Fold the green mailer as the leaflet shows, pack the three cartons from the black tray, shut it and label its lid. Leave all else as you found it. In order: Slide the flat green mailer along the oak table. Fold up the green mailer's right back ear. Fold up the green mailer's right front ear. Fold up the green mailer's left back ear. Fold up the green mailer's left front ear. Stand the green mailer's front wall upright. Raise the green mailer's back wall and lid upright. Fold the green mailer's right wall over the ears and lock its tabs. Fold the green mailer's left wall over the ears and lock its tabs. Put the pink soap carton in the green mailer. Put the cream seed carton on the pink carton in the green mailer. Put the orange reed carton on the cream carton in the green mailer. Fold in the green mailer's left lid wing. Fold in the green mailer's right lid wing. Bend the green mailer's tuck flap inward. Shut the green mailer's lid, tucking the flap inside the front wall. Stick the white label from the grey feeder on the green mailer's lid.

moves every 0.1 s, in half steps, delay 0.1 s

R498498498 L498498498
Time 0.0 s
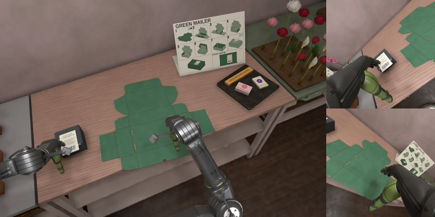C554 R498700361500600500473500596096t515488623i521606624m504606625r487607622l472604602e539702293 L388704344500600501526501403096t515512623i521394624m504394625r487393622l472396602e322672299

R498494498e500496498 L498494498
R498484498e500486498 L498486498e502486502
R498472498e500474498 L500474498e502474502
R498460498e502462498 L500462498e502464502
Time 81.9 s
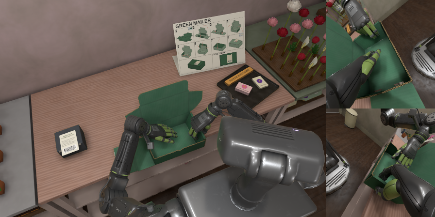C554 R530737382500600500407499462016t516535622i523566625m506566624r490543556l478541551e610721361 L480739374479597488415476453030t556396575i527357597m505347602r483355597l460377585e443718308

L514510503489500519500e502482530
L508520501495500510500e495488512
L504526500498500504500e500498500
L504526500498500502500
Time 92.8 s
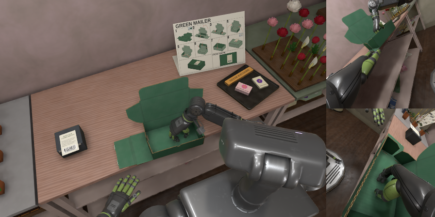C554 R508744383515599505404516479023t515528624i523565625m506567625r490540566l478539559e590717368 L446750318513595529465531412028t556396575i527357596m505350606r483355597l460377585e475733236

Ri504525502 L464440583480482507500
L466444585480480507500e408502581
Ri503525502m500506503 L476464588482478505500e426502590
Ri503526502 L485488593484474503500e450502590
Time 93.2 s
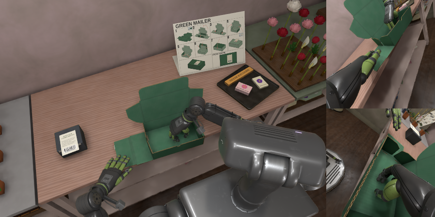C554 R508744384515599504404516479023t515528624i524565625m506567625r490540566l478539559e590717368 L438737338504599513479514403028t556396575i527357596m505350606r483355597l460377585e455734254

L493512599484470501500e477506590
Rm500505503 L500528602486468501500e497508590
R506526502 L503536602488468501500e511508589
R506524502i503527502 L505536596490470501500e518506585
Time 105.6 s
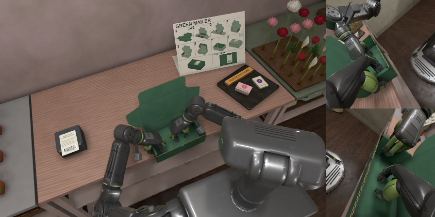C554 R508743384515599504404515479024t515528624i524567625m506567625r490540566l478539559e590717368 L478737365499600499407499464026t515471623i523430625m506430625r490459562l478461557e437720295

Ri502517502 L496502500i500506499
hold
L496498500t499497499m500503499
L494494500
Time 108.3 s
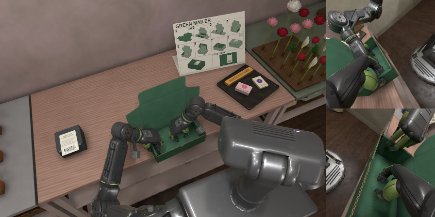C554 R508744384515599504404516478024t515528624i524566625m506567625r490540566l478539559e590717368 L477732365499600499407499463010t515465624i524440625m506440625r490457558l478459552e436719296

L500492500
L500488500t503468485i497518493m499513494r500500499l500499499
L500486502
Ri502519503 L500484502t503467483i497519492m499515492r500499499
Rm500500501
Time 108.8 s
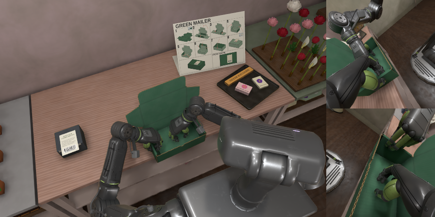C554 R508744384515599504404516478023t515528624i524566625m506566625r490540566l478539559e590717368 L476731365500600499407499463009t515464624i524440625m506441625r490457557l478458552e436718297

L502490500
Ri502519503
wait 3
L502494500t502477491i497512496m500509496r500500499
L504498502t500494498i499503499m500502499r500500499
Rm500500499 L504502502t500501500i500498500m500498500r500500501
L504504502i501499500m500499500r500500501
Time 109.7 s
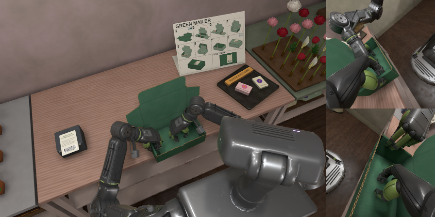C554 R508743384515599504404515479023t515528624i524566626m506566626r490540566l478539559e590717368 L477731365500600499407499463010t515466625i524440625m506441625r490457556l478458551e436718297

L504510502t500501499i500498500m500497500
L504516502498500502500t500499499i500499500m500499500
L502518502t500503499i500496499m500495500r500501502l500501501
L502520502498500502500t500504500i499494500m500493501r500502503
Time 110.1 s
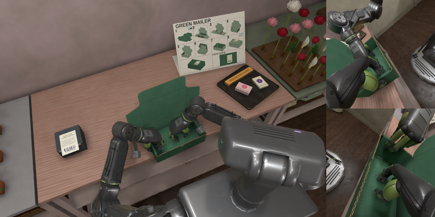C554 R508743384515599504404515479023t515528624i524566626m506566625r490540566l478539559e590717368 L478733365499600499407499464018t515470624i525437626m506438625r490457557l478458551e436719297

Ri502519501 L504522504498500504500m500493501r500501503l501502503
L504520504498500504500t500503500i499495500m500493501r500503504l501503504
L504518504498500504500t500502500i499497500m500495500r500502504l501501505
L504516502498500504500t501502500i499497500m500498500l500500504
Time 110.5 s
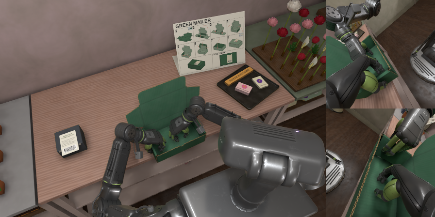C554 R508744384515599504404515479024t515528624i524567625m506566625r490540566l478539559e590717368 L478737365496600498407496464031t515475624i524430625m506429626r490460562l479461555e437720297

L504516502498500504500i499499500m500501500r500500502
Ri502518503 L502516502498500504500t501502500i500499500m500501500r500500502l500500502
L500518504t500501499i500500499
L500518502498500502500t500495499i501501499m500502499r500499502
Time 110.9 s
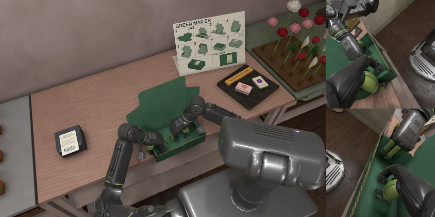C554 R508744384515599504404515479024t515528624i524567625m506566625r490540566l478539559e590717368 L479740366493600498407493464036t516478625i523427625m506428626r490460564l478461559e438720297

Lt500489498i500504499m500503499r500499500l500500499
Lt501484498i500506500m500505499r500500497l501500497
Lr500500497
Ri502517503 L498504502t501487498m500503499r500500497
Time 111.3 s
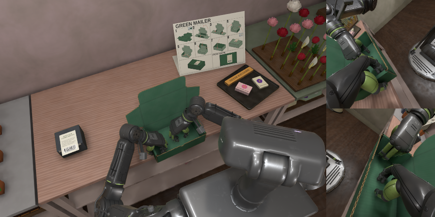C554 R508744384515599504404515479024t515528624i524567625m506566625r490540566l478539559e590717368 L479741366492600497407491464029t515476624i523432625m506433624r490458563l479461557e438720297

Lt500489498i500501500l501500498
Lt500492498i500499500m500499500r500500497l500500498
Lt501488497i500501500m500501500l500500498
L498500502502498496500t502476493i499507498m500506498r500500497l500499498
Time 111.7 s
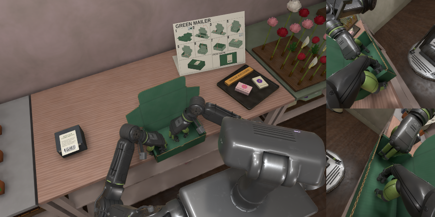C554 R508743384515599504404515479023t515528624i524566626m506566625r490540566l478539559e590717368 L479741366492600497407491464028t515476624i523432625m506433624r490457561l479461555e438720297

Ri503517502 L496500500t503464486i499513496m499512495
L494500500502498494500t503464486i499512496m499511495r499500498l500499498e503508490
L494498500t504463485i499511497m499511496r500500498
L494498498504498494500l500499498
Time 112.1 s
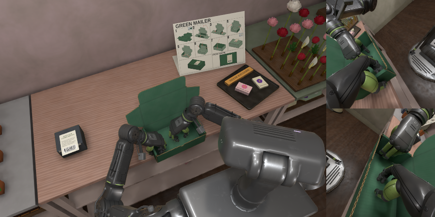C554 R508743384515599504403515479023t515528624i524567626m506566625r490540566l478539559e590717368 L478741365494600497407493464021t515473624i523437624m506437623r489454561l479460552e438721296

L492498499504498494500r500500498
Ri502517502 L490498499502498494500r500501499l500499499
L490498499502496494500i499511496r500501499
L488498497503496492500m500512495
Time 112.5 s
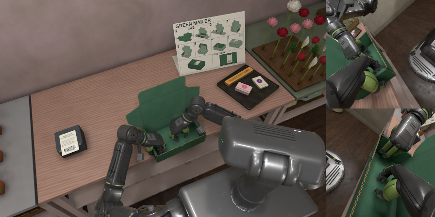C554 R508743384515599504403515479024t515528624i524567626m506566625r490540566l478539559e590717368 L478741365496600498407495465021t515472624i523436624m505437624r489453561l479458551e438721295

Ri502516502 L488498497
L488496497
Ri501514502
L490494499
Ri501513502 L490492499
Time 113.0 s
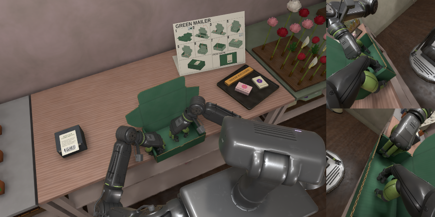C554 R508743384514599503403515479024t515528624i524568626m506566625r490540566l478539559e590717368 L478741365497600499406497465020t515472624i523437624m506437624r489452562l479458551e438721294

hold
Ri501512502
hold
Ri501511502
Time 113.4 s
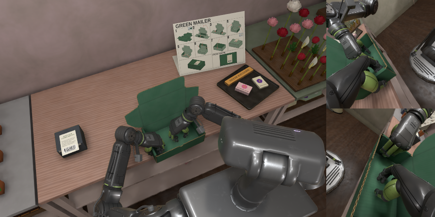C554 R507743384514599503403515478025t515528624i524569626m506566625r490540566l478539559e590717368 L477741365497600499406497465020t516472624i523437624m506438624r489452562l479458551e438721294

L492492499
Ri501510502 L492488499
L492482499
Ri501509502 L492480499
L492478501t503466485m500511494r500502498
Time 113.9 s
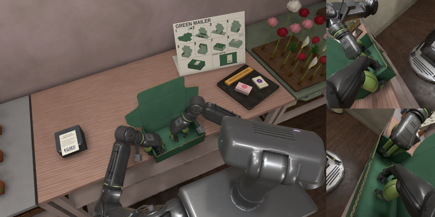C554 R507743384514599503403515478024t515528624i524568626m506566625r490540566l478539559e590717368 L477740365498600499406497465017t516470624i523438624m506439623r489452562l479458551e437721294

Ri501509502 Lt502467485
Ri501509502 Lt501468485
Lt501469486
hold
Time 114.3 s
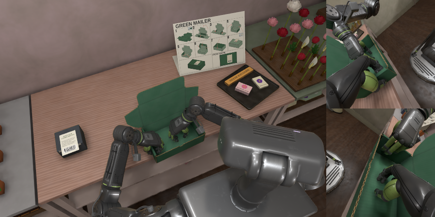C554 R507743384514599503403515479024t515528624i524567626m506566625r490540566l478539559e590717368 L476738365498600499407498464015t516469624i523438623m507439623r489453561l479458551e437720294

Ri501509502
hold
hold
hold
L498492502
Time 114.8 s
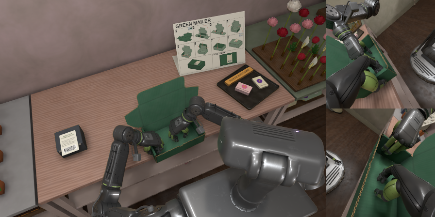C554 R507743384514599503403515479024t515528624i524567626m506566625r490540566l478539559e590717368 L476738365498600499407498464015t516469624i523438623m507439622r489453561l479458551e437720294

L498488502
L498486502
Lt501467485i498514496m499515494r500501499
L502490502
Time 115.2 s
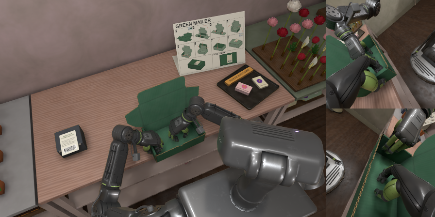C554 R507744384515599504403515479023t515528624i523565625m506566625r490540566l478539559e590717368 L476737365499600499407499463012t516465623i523438624m507438623r489454560l479458551e436720294

hold
Ri502512502 Li498514495m498516493r500501499
hold
Ri502513502
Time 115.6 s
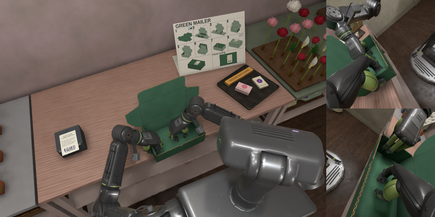C554 R507744384515599504403515479023t515528624i523565625m506566625r490540566l478539559e590717368 L476737365499600499407499463008t515465623i523441624m505442623r489454559l478458551e437720294

Ri502513503
Li499511496m500512494r500501499
Ri502514503m500501501
hold
